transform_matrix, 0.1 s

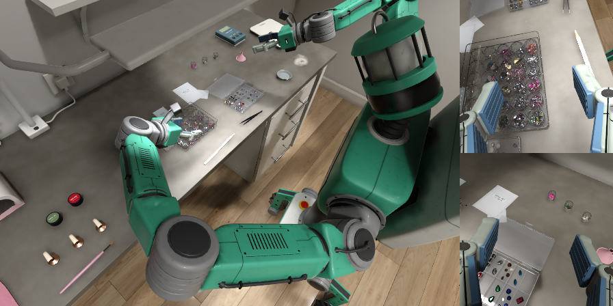R 516 -212 213, 85 23 -47, 23 -97 -7, 68. L 539 177 114, -7 -82 -57, -100 9 0, 66. Base. Camera 164 592 749, 27 -52 -81, -84 -53 6
right matrix: 0.471 0.229 0.852 0.516 0.051 -0.971 0.232 -0.212 0.881 -0.066 -0.469 0.213; gripper: 0.068
left matrix: -0.054 -0.996 -0.072 0.539 -0.570 0.090 -0.817 0.177 0.820 -0.003 -0.573 0.114; gripper: 0.066
base: 0.000 0.000 0.000

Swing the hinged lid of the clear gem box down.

right matrix: 0.598 0.005 0.802 0.550 -0.022 -1.000 0.023 -0.201 0.801 -0.031 -0.597 0.184; gripper: 0.054
left matrix: -0.053 -0.996 -0.072 0.542 -0.570 0.090 -0.817 0.202 0.820 -0.002 -0.573 0.125; gripper: 0.106
